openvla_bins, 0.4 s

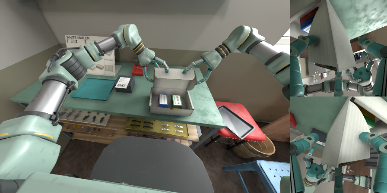R 243 -119 532, -65 52 55, -9 66 -74, 90, tips 0 -52 147, 48 26 147, -46 26 147. L 78 -131 543, 64 61 46, 10 -66 74, 91, tips 0 53 147, 49 -27 146, -45 -26 146. Base. Head 7 46. Camera 490, 0 -69 -72

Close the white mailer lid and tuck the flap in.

128 128 128 128 128 128 159 128 128 128 127 129 128 128 127 128 129 128 128 128 128 128 157 128 128 128 126 128 128 127 128 128 128 128 128 128 128
